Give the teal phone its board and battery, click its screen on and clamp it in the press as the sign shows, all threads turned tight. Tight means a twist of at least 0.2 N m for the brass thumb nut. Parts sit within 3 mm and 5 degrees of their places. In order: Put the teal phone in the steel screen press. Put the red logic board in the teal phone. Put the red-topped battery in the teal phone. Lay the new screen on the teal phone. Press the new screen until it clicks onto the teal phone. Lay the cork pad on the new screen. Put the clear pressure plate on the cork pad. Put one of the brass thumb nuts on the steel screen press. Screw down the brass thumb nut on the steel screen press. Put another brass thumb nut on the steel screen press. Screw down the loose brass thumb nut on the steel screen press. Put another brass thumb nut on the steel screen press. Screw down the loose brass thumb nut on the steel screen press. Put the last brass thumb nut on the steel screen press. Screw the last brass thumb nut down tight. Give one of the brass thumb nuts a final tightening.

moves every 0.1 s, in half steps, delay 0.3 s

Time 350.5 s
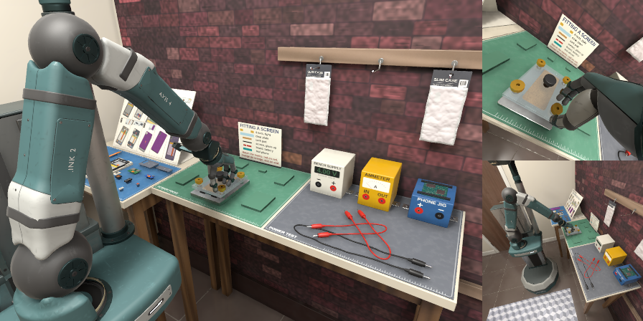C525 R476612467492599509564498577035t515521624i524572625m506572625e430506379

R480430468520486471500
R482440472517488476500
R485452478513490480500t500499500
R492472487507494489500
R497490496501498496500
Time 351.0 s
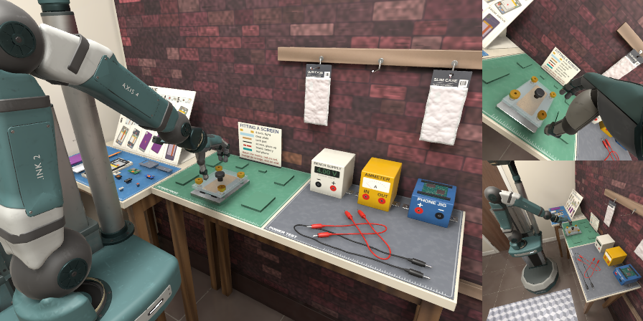C525 R473595461511596525552473581072t515504624i524590626m506591625e420502362

R500500500500500500500
hold
B499500500
B491500500
R500500502 B476500500
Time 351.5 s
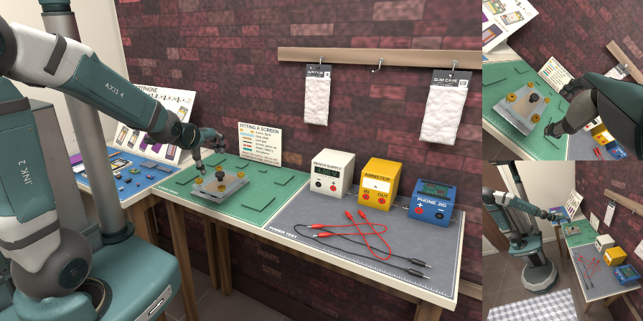C525 R471590459517594529547466581073t515503624i524591625m506591625e416501355

B460500500
B450500499
B448500499
B453500499
B465500500
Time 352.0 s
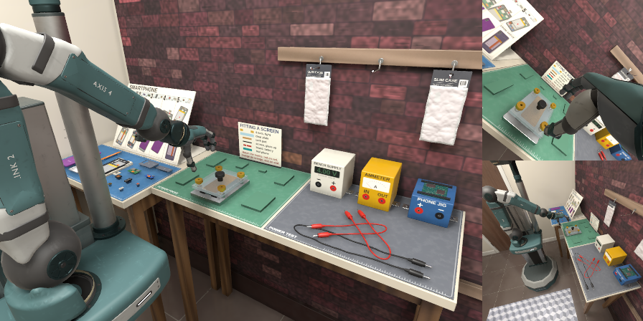C525 R462590466517594529547466581073t515503624i524591625m506591625e408501360

B481500500
hold
hold
hold
hold
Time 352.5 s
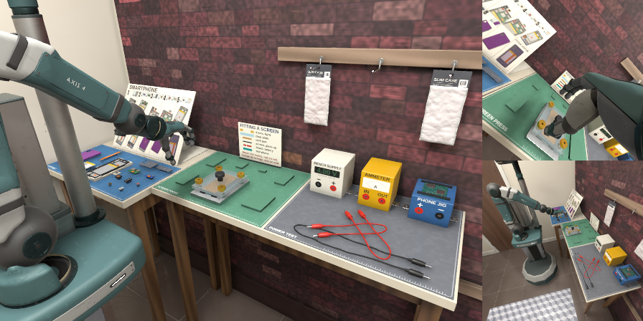C525 R447590476517594529547466581073t515503624i524591625m506591625e391501372

hold
hold
R520524512493502505500t500508500i500492500m500491500
R537550523485504508500t500512500i500488500m500488500
R546566530476506513500t500511500i500489500m500488500
R540566525472504518500t500510500m500495500
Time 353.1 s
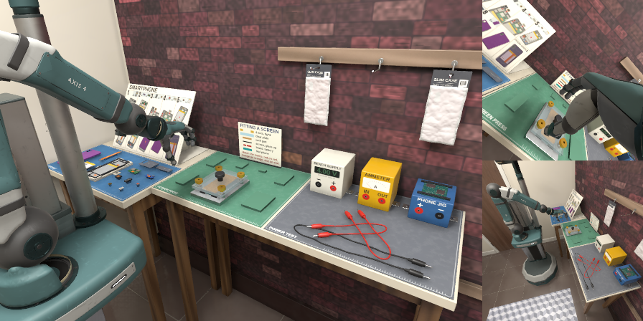C525 R448590476517594529547466581073t515503624i524591625m506591625e392501372

R524556515470504520500t500503500i500495500m500495500
R511546507472502518500t500502500i500496500m500496500
R504524501481500511500t500499500i500499500m501500500
R500508500t500508499i500496499m500497499
Rt500503500i500499500m500499500
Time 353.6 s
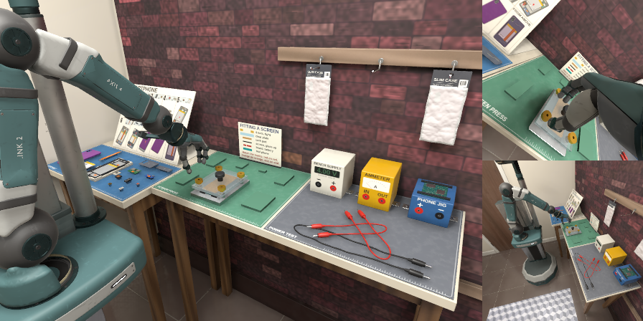C525 R456606481505600508553491584045t515517625i524577626m506577625e403504390

Rt500506499i500496500m500496500
R500500500500498498500t500499500i500501500m500501501
R500506502497488492500t500504500i500498500m500499500
R498514502494478487500t500498500i500499500m500501500
R498518502492472483500t500504500i500497500m500497500
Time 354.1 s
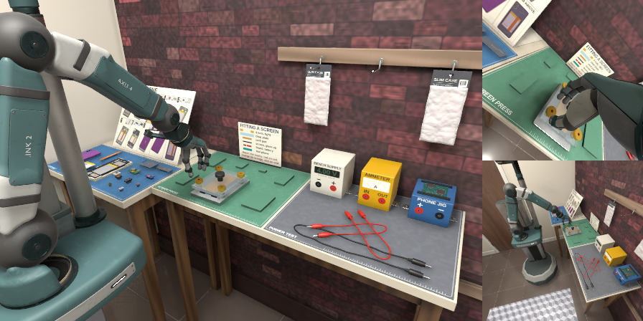C525 R456609481500600500554500584037t515521624i524573625m506573625e405505394

R498518502492472483500t500499500i499500500m500499500
R498520502494476485500i500501500
R498522500494482487500i500501500
R498524500497488492500
R498522500
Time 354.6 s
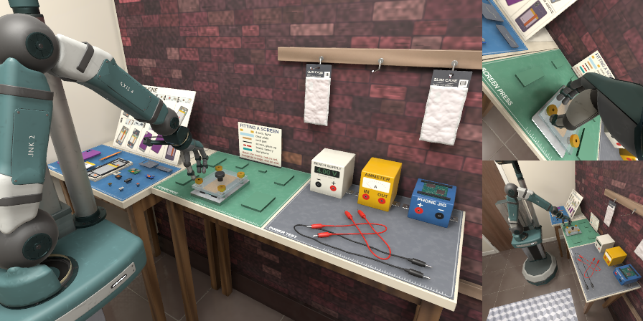C525 R456613481513599495535500594033t515523624i523571625m506572625e407506396

R500514500
hold
hold
Rt500505500i500494500m500494500
Rt500511500i500488500m500488500
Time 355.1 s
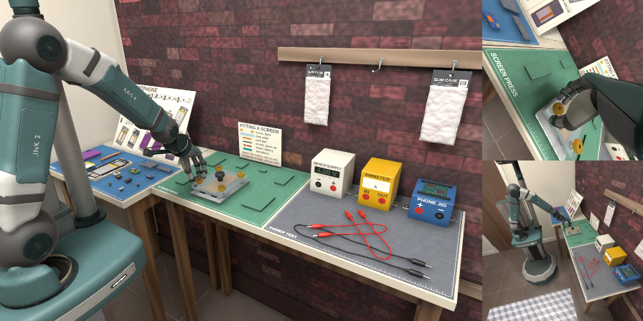C525 R456617481518598494528500596035t515522624i524572625m506572625e408507399

Rt500504500i500498500m500499500
Rt501515496i499494498m500494497
Rt503526490i498489495m499489494
Rt504533485i498484494m499484493
Rt504531486i498485495m499486494
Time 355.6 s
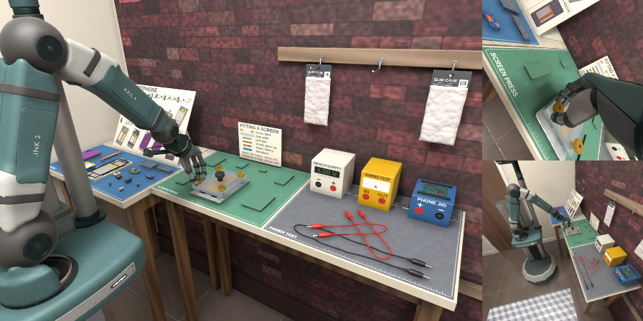C525 R456617481518598494529500596022t515528624i524565625m506566625e408507399

R500498502m500486494
hold
Rt505531486
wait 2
R502498502503508506500
R502498502506516511500
R502498502506520513500
R504498501506522513500
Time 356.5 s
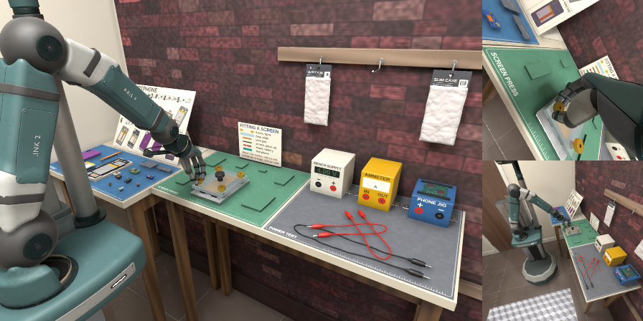C525 R456618481518598494529500596017t515532623i524563624m507564624e408507399

R504498499506522513500t507530487
R504498499506522513500
R506500499508522513500
R506500497508522513500i498489496
R504498497508522513500
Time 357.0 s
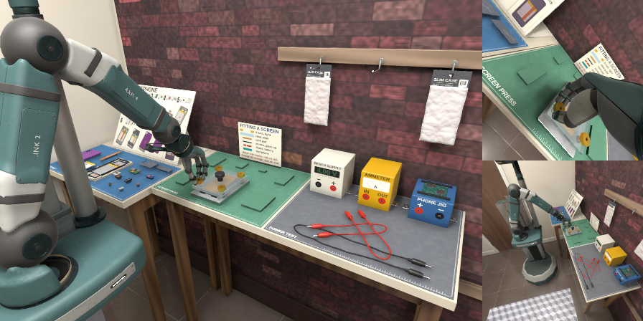C525 R456618481504600498547500588016t515532623i524562624m507565624e408507399

R504500497510522511500
R506500497510522511500
R506500497510520511500
R504500497505514507500
hold
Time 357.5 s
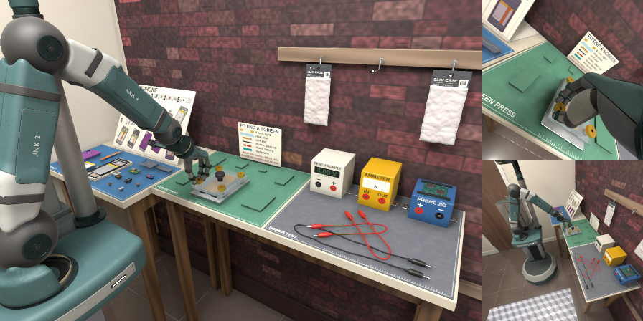C525 R456618482495600505562500579016t514532623i524561624m507565624e409507399

R504500497t507529488
hold
Rt506522492i498492497m498488496
Rt502508498i499497499m499496499
Rt500499500i500501500m500501500
Rt500497500i500503500m501503500
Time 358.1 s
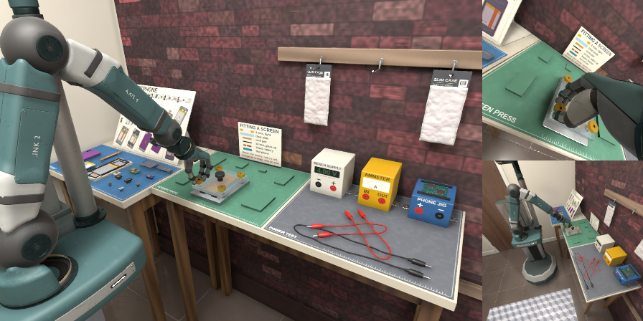C525 R456618482491599508567500574016t514532623i524561624m507565624e409507398

Rt500496500i500505500m501505500
Rt501493500i500507500m500507500
Ri500506501m499503501
Ri500503501m499500501
hold
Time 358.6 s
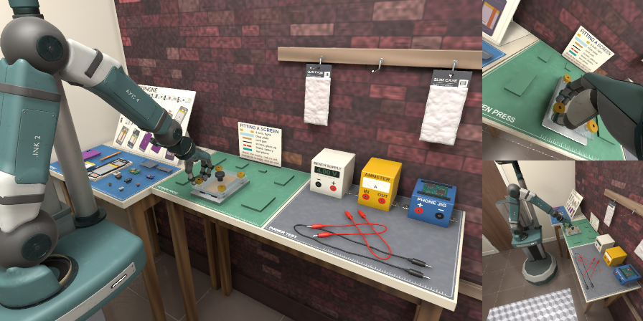C525 R457618481491599508568500574026t514527624i524566624m508570624e409507398

hold
R500494500
R498474498502498498500t501500501
R495450495505496493500t501494501i500507500m500507500
R490434483510492487500t500482500i500519500m500519500
R485428476515488478500t500482500i500518500m500518500
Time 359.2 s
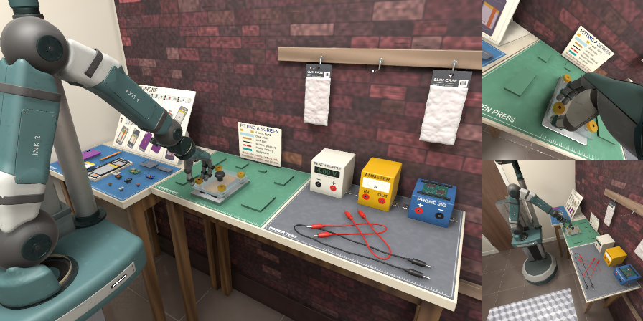C525 R457617481491599508568500574033t515522624i524571625m507571625e409507398

R480426470518486471500
R480428470518486471500
R482438474517488474500
R485452480513490478500
R490472489506494487500
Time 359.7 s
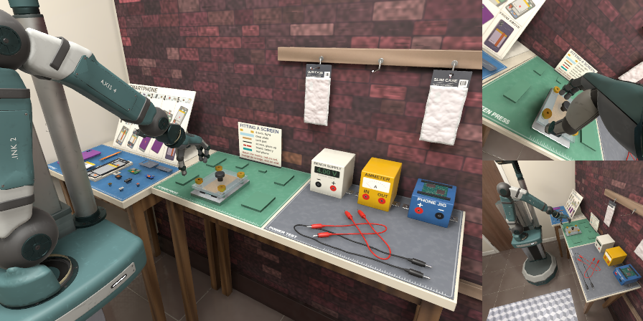C525 R454601477505598519560482578070t515505625i524589626m507590625e399502383

hold
hold
hold
hold
hold
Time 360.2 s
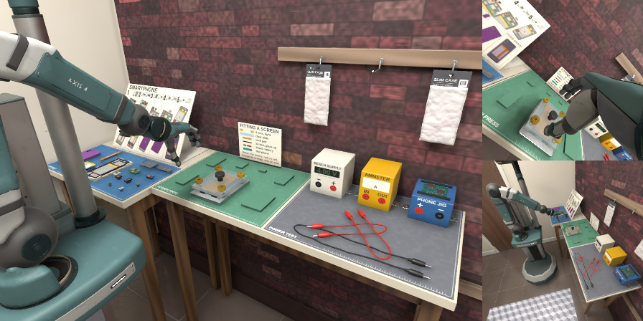C525 R452590473518594529550466579072t515503624i524590625m507590625e391501372

hold
hold
hold
hold
hold
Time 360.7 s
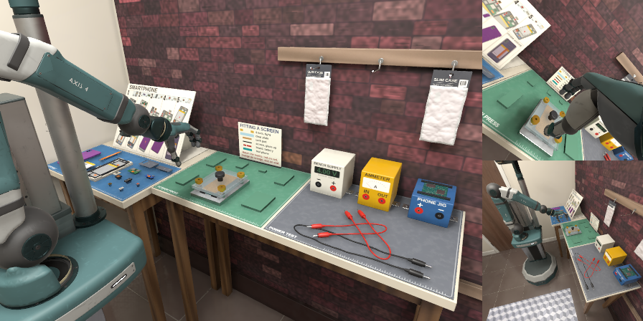C525 R452590473518594528551466579072t515503624i524590625m507590625e392501372

hold
hold
hold
hold
hold
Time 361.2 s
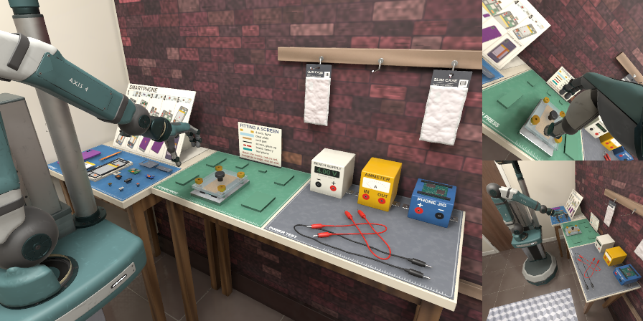C525 R452590473518594528551466579072t515503624i524590625m507590625e392501372

done
